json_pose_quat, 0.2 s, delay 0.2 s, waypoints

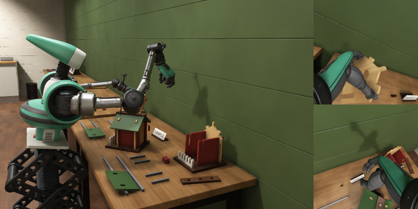R 615 -98 352, 5 55 -83, 72 -60 -36, 28, tips 15 25 124, 24 68 125, 6 68 125, -10 40 66, -21 39 60. L 652 372 165, 21 -83 -51, -93 -33 15, 96, tips 15 23 117, 21 -111 121, 4 -114 123, -13 -118 114, -28 -104 102. Base. Camera -79 -1439 576, 42 88 -23, 90 -43 2
{"right": {"position": [0.615, -0.098, 0.352], "rotation": [0.258, -0.884, -0.366, -0.133], "gripper": 0.028, "thumb": [0.015, 0.025, 0.124], "index": [0.024, 0.068, 0.125], "middle": [0.006, 0.068, 0.125], "ring": [-0.010, 0.040, 0.066], "little": [-0.021, 0.039, 0.060]}, "left": {"position": [0.652, 0.372, 0.165], "rotation": [0.337, 0.733, -0.468, 0.361], "gripper": 0.096, "thumb": [0.015, 0.023, 0.117], "index": [0.021, -0.111, 0.121], "middle": [0.004, -0.114, 0.123], "ring": [-0.013, -0.118, 0.114], "little": [-0.028, -0.104, 0.102]}, "base": [0.000, 0.000, 0.000]}

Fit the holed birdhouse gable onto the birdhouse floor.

{"right": {"position": [0.615, -0.097, 0.352], "rotation": [0.256, -0.884, -0.368, -0.135], "middle": [0.006, 0.069, 0.125]}, "left": {"position": [0.644, 0.279, 0.197], "rotation": [0.295, 0.741, -0.455, 0.397], "thumb": [0.013, 0.014, 0.120], "index": [0.021, -0.101, 0.124], "middle": [0.004, -0.097, 0.127], "ring": [-0.013, -0.117, 0.114]}, "base": [0.000, -0.001, 0.000]}
